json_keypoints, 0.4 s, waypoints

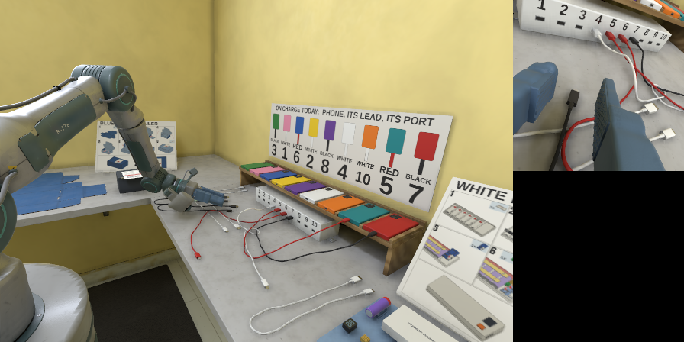R 414 534 50, 93 -19 -31, -16 -98 13, 40. Base. Camera 357 -332 426, 20 94 -28, 98 -20 4
{"arm": {"points": [302.3, 556.9, 87.8, 418.7, 563.2, 46.7, 409.3, 504.8, 54.3]}, "base": [0.0, 0.0, 0.000]}

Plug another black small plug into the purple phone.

{"arm": {"points": [310.6, 558.4, 82.0, 427.1, 565.0, 41.0, 417.7, 506.5, 48.5]}, "base": [0.0, 0.1, 0.000]}
